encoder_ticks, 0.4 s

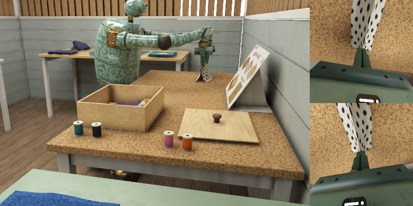R joints 100 1 -71 50 118 -126 3, 642 -37 906, 1 -1 -100, 100 -3 1, 2. L joints 97 17 -68 62 121 -130 -4, 648 143 904, 1 0 -100, -100 3 -1, 2. Torso joints 203. Base. Camera 834 -1901 1202, -26 92 -29, 96 27 0
3190,2063,1237,2617,3394,611,2080,2,3156,2242,1276,2748,3423,566,2007,2,203,0,0,2048

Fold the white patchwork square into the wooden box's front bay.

3249,2089,1230,2661,3500,533,2153,1,3231,2246,1242,2773,3538,508,2097,0,203,0,0,2048
